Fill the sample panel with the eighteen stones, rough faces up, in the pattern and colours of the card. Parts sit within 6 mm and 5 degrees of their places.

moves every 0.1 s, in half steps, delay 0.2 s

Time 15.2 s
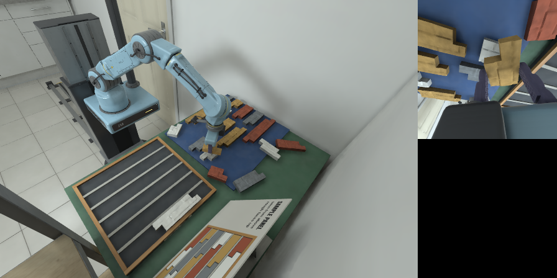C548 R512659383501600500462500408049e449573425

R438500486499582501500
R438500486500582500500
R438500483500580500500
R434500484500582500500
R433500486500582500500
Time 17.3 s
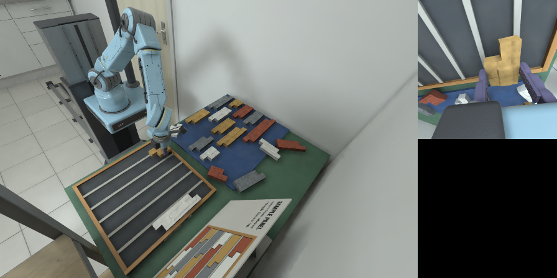C548 R464666371500600500429500570049e442563431

R500524500
R501524501500500500500
R503518503
R503512503
hold
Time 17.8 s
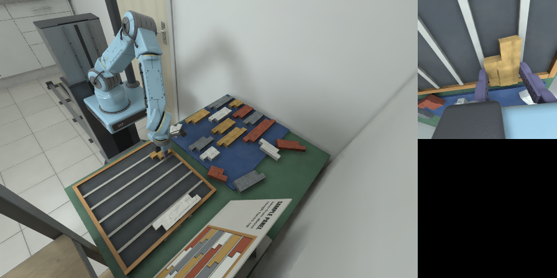C548 R464671372500600500429500570049e444566429

R500502500
hold
hold
R500502500500500500514
R500502500500500500511
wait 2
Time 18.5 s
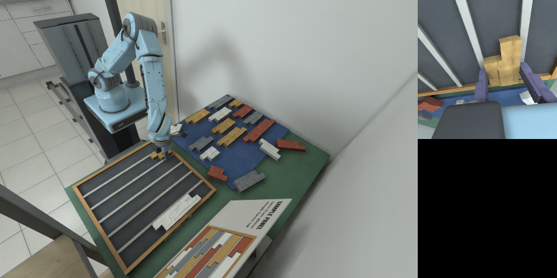C548 R464672372500600501429500570059e444566429

R500490500
R500474500
R510458508
R527448521503500497500
R552454539503500494500
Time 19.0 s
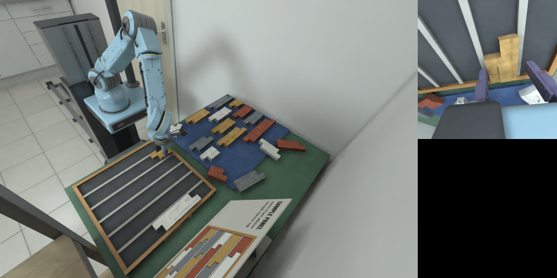C548 R465667372501600501429500570060e442564431

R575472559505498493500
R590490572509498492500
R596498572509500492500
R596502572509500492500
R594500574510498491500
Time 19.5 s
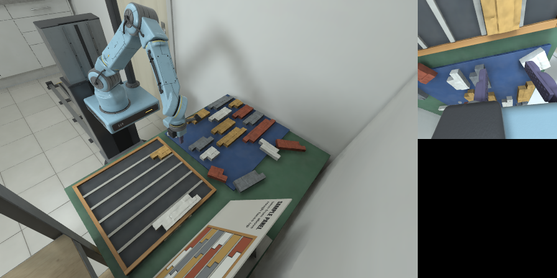C548 R485660388507600506428500570060e445562441

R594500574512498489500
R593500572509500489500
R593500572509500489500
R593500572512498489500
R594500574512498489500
